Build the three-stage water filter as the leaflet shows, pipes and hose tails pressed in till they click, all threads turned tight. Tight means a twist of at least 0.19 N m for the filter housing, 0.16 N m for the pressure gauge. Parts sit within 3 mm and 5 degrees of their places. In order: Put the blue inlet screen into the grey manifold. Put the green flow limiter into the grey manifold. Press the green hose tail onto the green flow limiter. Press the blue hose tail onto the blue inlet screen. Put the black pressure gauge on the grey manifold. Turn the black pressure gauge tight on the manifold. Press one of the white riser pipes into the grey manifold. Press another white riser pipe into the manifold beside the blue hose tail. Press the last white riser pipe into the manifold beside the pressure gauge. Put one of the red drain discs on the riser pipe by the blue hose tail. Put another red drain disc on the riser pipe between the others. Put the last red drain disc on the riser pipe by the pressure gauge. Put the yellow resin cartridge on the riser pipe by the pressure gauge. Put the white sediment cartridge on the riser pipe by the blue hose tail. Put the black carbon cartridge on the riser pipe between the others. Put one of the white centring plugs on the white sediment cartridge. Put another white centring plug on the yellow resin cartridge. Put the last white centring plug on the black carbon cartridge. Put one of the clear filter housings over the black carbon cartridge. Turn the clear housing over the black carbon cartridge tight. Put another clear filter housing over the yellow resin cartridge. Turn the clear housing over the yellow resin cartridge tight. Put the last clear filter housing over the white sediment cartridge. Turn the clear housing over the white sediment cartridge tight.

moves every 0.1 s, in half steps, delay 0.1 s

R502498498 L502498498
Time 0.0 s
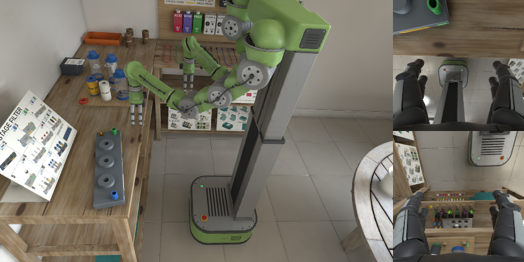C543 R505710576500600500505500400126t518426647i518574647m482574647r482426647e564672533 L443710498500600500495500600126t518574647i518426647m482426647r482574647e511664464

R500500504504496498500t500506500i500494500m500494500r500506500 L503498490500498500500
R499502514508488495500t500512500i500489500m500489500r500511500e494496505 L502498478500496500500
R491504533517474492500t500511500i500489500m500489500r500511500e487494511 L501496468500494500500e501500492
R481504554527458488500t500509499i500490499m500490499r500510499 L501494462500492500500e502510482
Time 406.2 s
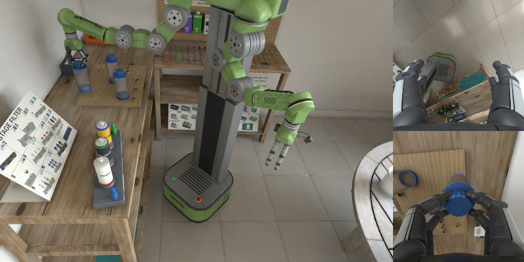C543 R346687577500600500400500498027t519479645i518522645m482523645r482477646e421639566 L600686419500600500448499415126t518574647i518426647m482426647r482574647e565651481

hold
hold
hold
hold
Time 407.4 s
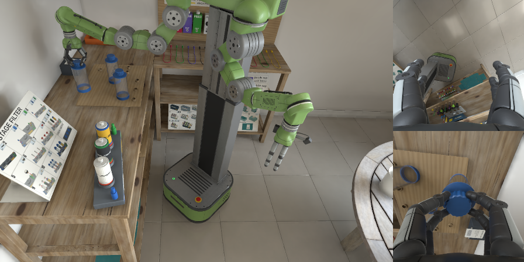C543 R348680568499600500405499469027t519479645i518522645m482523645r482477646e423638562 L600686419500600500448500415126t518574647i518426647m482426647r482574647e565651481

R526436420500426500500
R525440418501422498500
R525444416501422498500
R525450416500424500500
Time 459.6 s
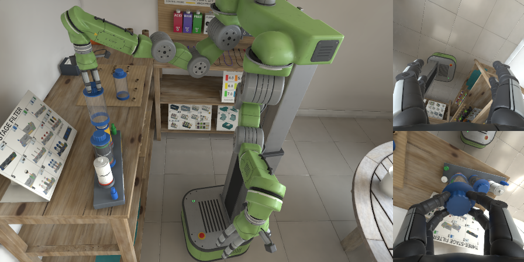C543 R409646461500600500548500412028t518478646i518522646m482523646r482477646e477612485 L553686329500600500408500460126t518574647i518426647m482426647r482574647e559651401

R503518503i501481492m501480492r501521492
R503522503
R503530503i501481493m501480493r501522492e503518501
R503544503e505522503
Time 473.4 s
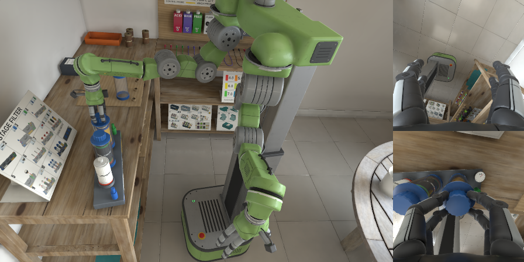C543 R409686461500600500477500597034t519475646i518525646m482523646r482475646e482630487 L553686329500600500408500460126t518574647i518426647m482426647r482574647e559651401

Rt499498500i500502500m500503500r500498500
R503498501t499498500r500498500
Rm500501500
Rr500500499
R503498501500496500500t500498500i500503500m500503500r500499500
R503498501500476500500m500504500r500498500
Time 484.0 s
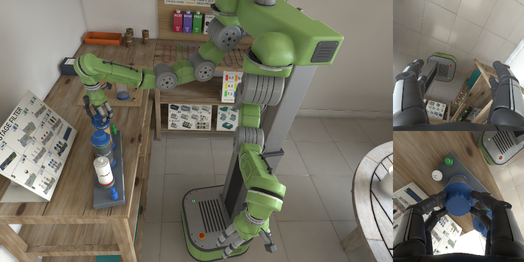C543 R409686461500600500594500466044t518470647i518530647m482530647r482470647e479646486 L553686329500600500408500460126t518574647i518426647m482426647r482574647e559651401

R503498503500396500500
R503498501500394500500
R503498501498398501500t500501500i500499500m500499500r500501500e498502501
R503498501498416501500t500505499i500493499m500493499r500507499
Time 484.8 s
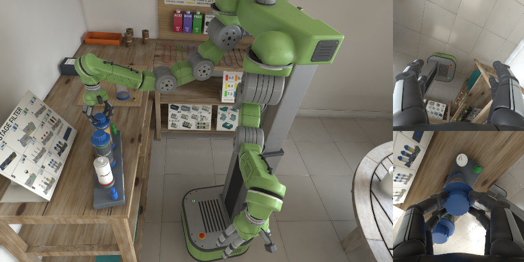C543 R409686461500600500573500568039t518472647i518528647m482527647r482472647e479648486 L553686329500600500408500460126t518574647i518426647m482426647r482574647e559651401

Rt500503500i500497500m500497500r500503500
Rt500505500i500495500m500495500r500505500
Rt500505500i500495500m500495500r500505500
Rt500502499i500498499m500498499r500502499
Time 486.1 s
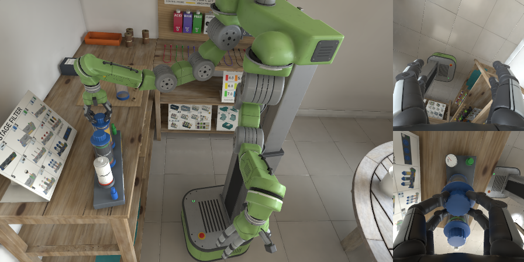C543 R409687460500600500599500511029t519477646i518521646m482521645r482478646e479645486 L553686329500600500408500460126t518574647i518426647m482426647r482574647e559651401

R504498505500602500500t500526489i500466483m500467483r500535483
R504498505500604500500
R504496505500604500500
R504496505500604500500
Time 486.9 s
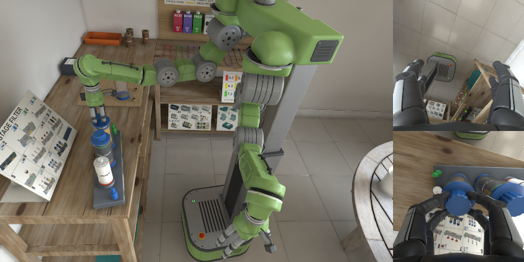C543 R409687460500600500521500402028t519478646i518521645m482521645r482478646e481639486 L552686329500600500408500460126t518574647i518426647m482426647r482574647e559651401

R506498504500602500500
R506496504500604500500
R506496504500604500500
R508498504500604500500
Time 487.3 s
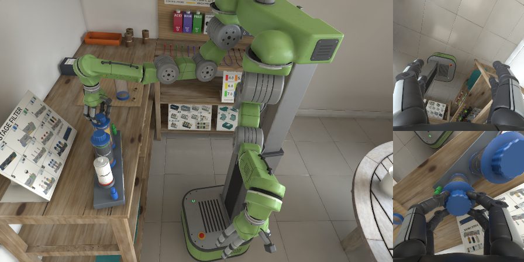C543 R409687461500600500438500422028t519478646i518522645m482521645r482478646e481634487 L552686329500600500408500460126t518574647i518426647m482426647r482574647e559651401

R508496504500604500500
R508496504500604500500e498492501
R505496503500602500500e496500499
R505496503500602500500e496502499
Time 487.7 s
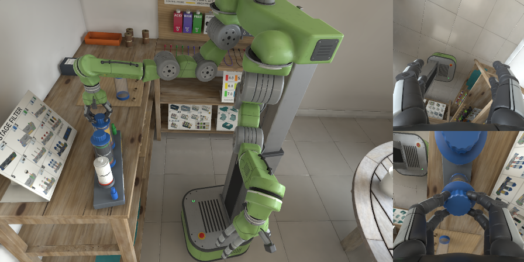C543 R409687461500600500401500489028t519478646i518522646m482521645r482479646e482632487 L552686329500600500408500460126t518574647i518426647m482426647r482574647e559651401

R505496503500604500500
R505496503500604500500e498498501
R505496503500604500500
R505496503500600500500
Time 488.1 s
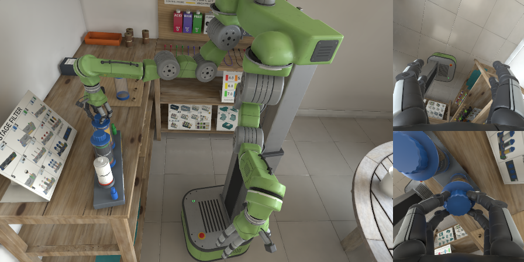C543 R409687461500600500416500554028t519478646i518522646m482521645r482479646e482632487 L552686329500600500408500460126t518574647i518426647m482426647r482574647e559651401

R505496503500582500500
R505496503500562500500
R505496503500544500500
R503496503500532500500
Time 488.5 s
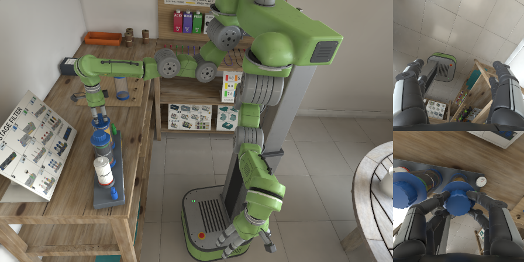C543 R409687461500600500465500594028t519478646i518521645m482521645r482480645e482628487 L552686329500600500408500460126t518574647i518426647m482426647r482574647e559651401

R505496503498520501500t499524489i501466483m501466483r501532483
Ri501467484m501467484r501532484
Rt499523490i501468484m501468485r501531485
hold
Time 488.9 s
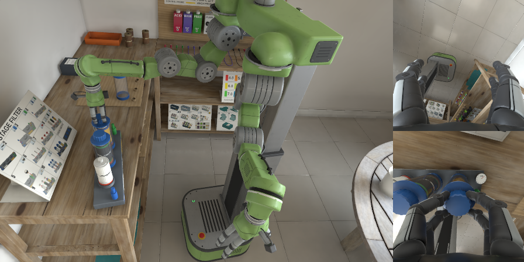C543 R409687461500600499471500596027t519478646i518521646m482521645r482480646e483628487 L552686329500600500408500460126t518574647i518426647m482426647r482574647e559651401

Rt499518493i501475490m501475490r501524490
Rt500506498i500491497m500491497r500509497
Rt500499500i500501500m500501500r500499500
Rt500499500r500499500
Rt500499500i500502500m500501500r500498500
Rt500499500i500501500m500501500r500498500
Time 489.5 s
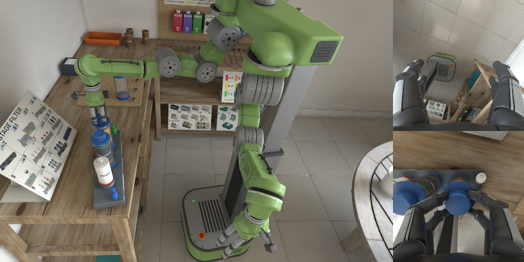C543 R409687461500600499474500597034t519475646i518524646m482523646r482477646e482628487 L553686329500600500408500460126t518574647i518426647m482426647r482574647e559651401

Rt500495500i500505500m500506500r500493500
Rt499494500i500506500m500507500r500492500
Rt499494500i500506500m500506501r500493500
Rt499498500i500503500r500497500
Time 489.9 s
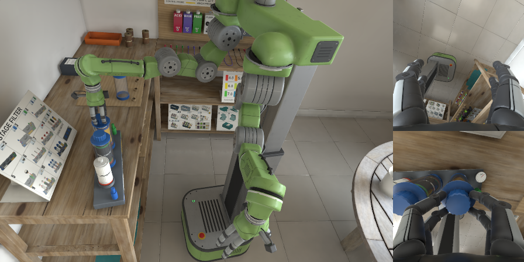C543 R409687461500600499476501597046t519469646i518530646m482529646r482470646e482628487 L553686329500600500408500460126t518574647i518426647m482426647r482574647e559651401

hold
Rt500501500m500501500
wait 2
R503486501e496498499
R501472504t500497500i500503500m500504500r500497500e496498499
R502462514500494500500t500496500i500504500r500496500e495498504
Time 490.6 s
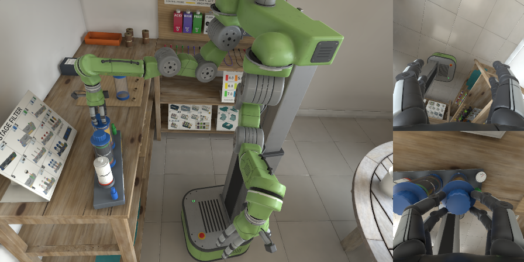C543 R409686461500600499476501597047t519469646i518531646m482531647r482469646e482628487 L553686329500600500408500460126t518574647i518426647m482426647r482574647e559651401

R501458529500486500500e495498510
R500466557500470500500m500502500
R499478587500454500500
R498486604500446500500
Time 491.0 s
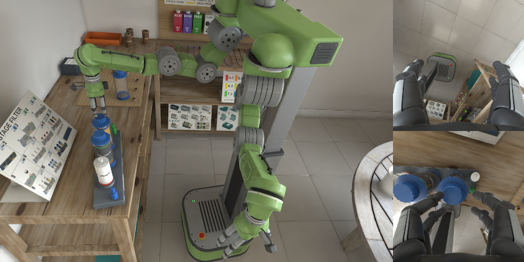C543 R409678467500600499464500593054t519465646i518535646m482534647r482465646e482628490 L553686329500600500408500460126t518574647i518426647m482426647r482574647e559651401

R496494609502444499500
R496498609502444499500
R498500608500442500500
R498504608500442500500e492522545 Le500498500
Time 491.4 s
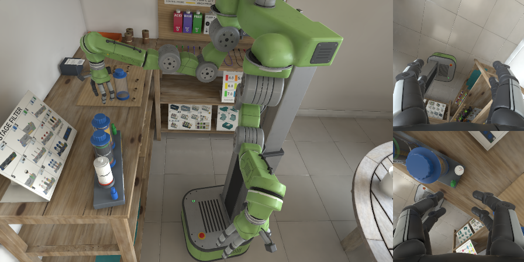C543 R408676490500600500429500571054t519465646i518535646m482535646r482465646e483630500 L553686329500600500408500460126t518574647i518426647m482426647r482574647e559651401

R498506608502444499500e487524544 Le500496500
R497506606502444499500e487520544
R498506608500444500500
R500506608500444500500
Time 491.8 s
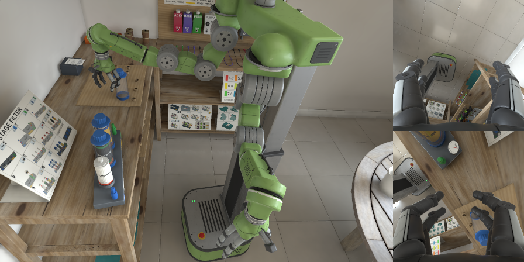C543 R406678516500600499404501529054t519465646i518535646m482535646r482465646e480636513 L553686329500600500408500460126t518574647i518426647m482426647r482574647e559651401

R500506608503444501500
R500506608503444501500
R501504605500444500500
R501504605501442502500
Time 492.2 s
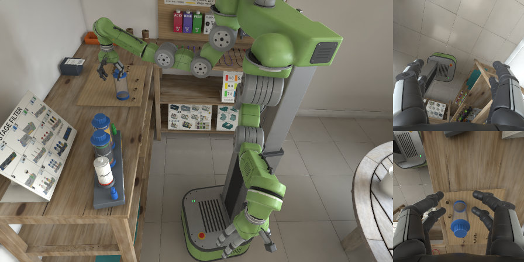C543 R405680540501600499401501487054t519465646i518535646m482535646r482465646e477637524 L553686329500600500408500460126t518574647i518426647m482426647r482574647e559651401

R499504606503442501500
R499504599503446501500
R498504591501452502500
R499506574501460502500
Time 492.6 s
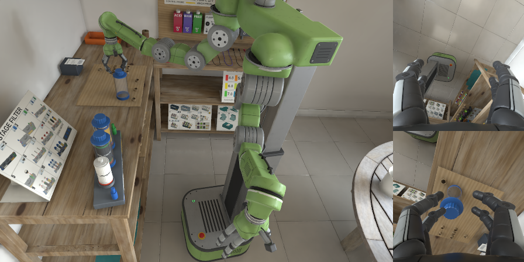C543 R405681560501600500413501451054t519465646i518535646m482535646r482465646e474636533 L553686329500600500408500460126t518574647i518426647m482426647r482574647e559651401

R499508555503468501500
R500508532503480501500
R502506512503490501500
R503504501
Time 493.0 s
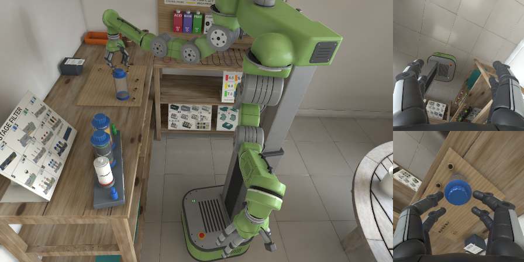C543 R404683574501600500427501431054t519465646i518535646m482535646r482465646e472634540 L552686330500600500408500460126t518574647i518426647m482426647r482574647e559651401

R502502499
hold
hold
hold
R502500499
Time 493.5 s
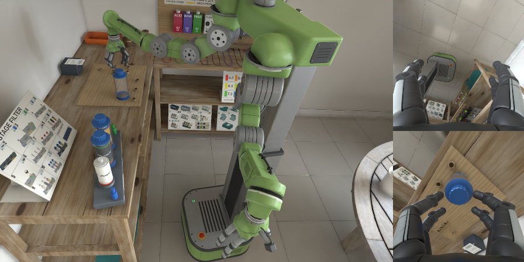C543 R404684574501600500428501431054t519465646i518535646m482535646r482465646e472635540 L552686330500600500408500460126t518574647i518426647m482426647r482574647e559651401

hold
R504498499
hold
hold
hold
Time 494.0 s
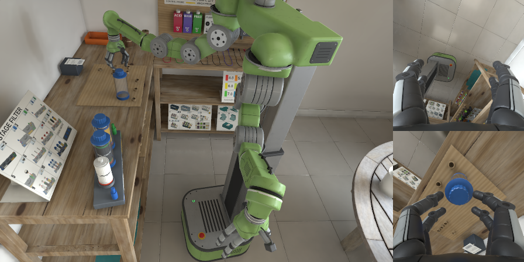C543 R404684574501600501428501431054t519465646i518535646m482535646r482465646e472635540 L553686330500600500408500460126t518574647i518426647m482426647r482574647e559651401

hold
R503496497
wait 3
R501506497
R501514497
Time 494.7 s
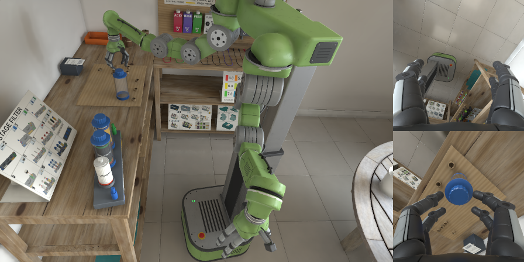C543 R404684574501600501428501431054t519465646i518535646m482535646r482465646e472635540 L552686330500600500408500460126t518574647i518426647m482426647r482574647e559651401

R503526497498500501500
R501532497499500503500
R504530499
R504522499t500502500i500498500m500498500r500502500
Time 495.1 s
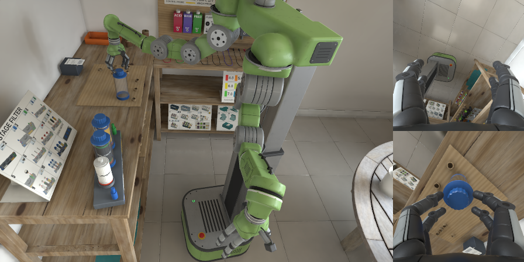C543 R404690573500600500428500431054t519465646i518535646m482535646r482465646e473638540 L552686330500600500408500460126t518574647i518426647m482426647r482574647e559651401

R504516499t500504500i500495500m500494500r500505500
R504510499t500502500i500498500m500498500r500501500
R502504499t500505499i500492499m500492499r500508499
Rt500499500i500501500m500502500r500499500
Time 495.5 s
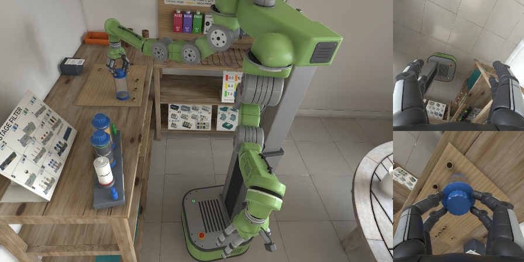C543 R404694573500600500428500431048t519468646i518532646m482531647r482468646e473639540 L552686330500600500408500460126t518574647i518426647m482426647r482574647e559651401

hold
Rt500501501i500499501m500498501r500501501
Rt500509500i500491500m500491500r500508500
Rt500512500i500489500m500489500r500511500
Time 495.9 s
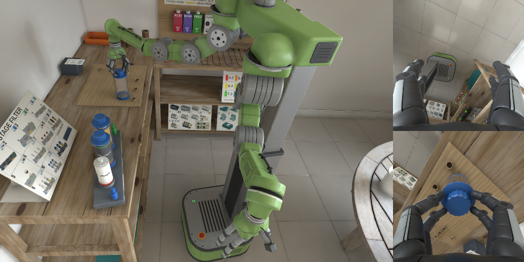C543 R404694574500600500428500431048t519468646i518531646m482532647r482468646e473639540 L552686330500600500408500460126t518574647i518426647m482426647r482574647e559651401

Rt500504499i500494499m500494498r500506499
Rt500508497i500488496m500487495r500513496
Rt500513495i500480493m500479492r500521493
Rt500515495i500480492m500478492r500522492
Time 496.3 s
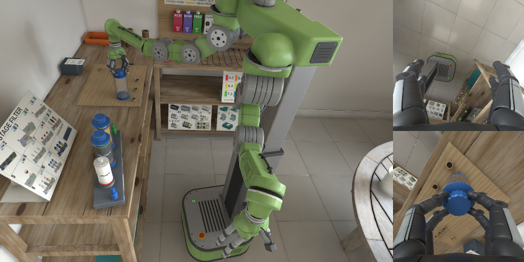C543 R404694574500600500428500431031t519476646i518523646m482523646r482476646e473639540 L552686330500600500408500460126t518574647i518426647m482426647r482574647e559651401

Ri500481493
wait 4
R503494497
hold
hold
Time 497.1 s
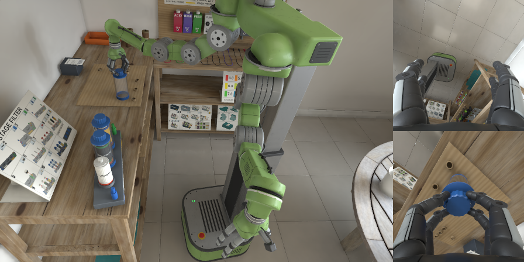C543 R404694574500600500428500431028t519478646i518521645m482522645r482477646e473639540 L552686330500600500408500460126t518574647i518426647m482426647r482574647e559651401

hold
R504482499
R503466495
R500444481500496500500e492486494 Le500498500
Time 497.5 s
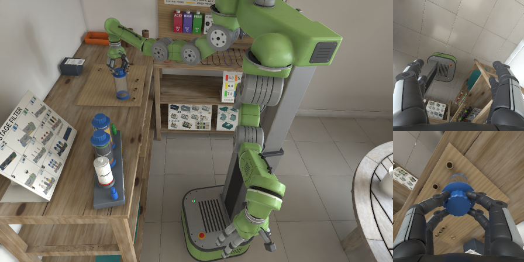C543 R404691573500600500428500431028t519478646i518521645m482522645r482477646e473638540 L552686330500600500408500460126t518574647i518426647m482426647r482574647e559651401

R497426465500490500500e489482487
R493418446500484500500
R493422427500480500500
R491428415500478500500
